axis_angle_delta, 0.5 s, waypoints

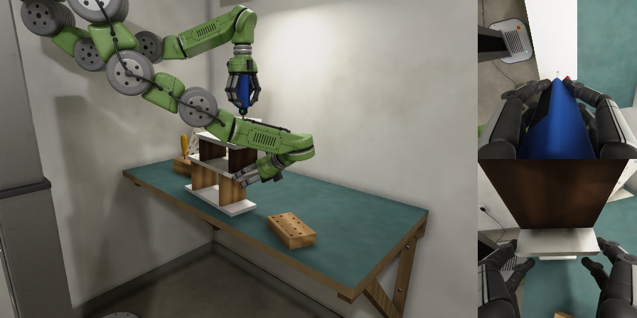R 507 -267 144, 8 79 -60, 100 -10 0, 115, tips 18 -66 145, 18 65 145, -18 49 147, -18 -47 147. L 511 -218 400, -1 -3 -100, 97 -22 -1, 15, tips 21 14 144, 18 -17 145, -18 -18 145, -18 18 145. Base. Camera -224 -945 503, 67 68 -28, 71 -70 0

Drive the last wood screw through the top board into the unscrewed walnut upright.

right position: 0.1 -0.1 -0.1; rotation: 0.87 -0.34 0.37 0.1; gripper: 10.0; thumb: 0.0 1.1 0.2; index: 0.0 -1.5 0.2; middle: 0.0 0.0 0.0; ring: 0.0 0.0 0.0
left position: -0.1 0.1 -2.3; rotation: 0.67 0.21 -0.72 1.3; gripper: 0.1; thumb: -0.2 -3.3 -2.1; index: -0.1 4.7 -3.4; middle: -0.1 4.8 -3.4; ring: -0.1 -4.7 -3.3
base: 0.0 0.0 0.0
